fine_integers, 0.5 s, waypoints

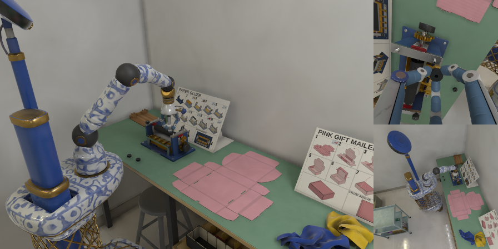R 485 -150 175, -1 2 -100, -89 46 2, 19, tips 0 -17 146, 16 9 146, -15 9 146. Base. Camera -745 -1068 915, 75 50 -43, 53 -85 -6
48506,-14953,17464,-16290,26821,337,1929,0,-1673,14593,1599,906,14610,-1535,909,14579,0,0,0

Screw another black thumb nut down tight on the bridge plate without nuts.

49078,-16253,17034,-17684,25988,236,466,0,-1022,14343,698,407,14210,-835,609,14279,-1,-2,0
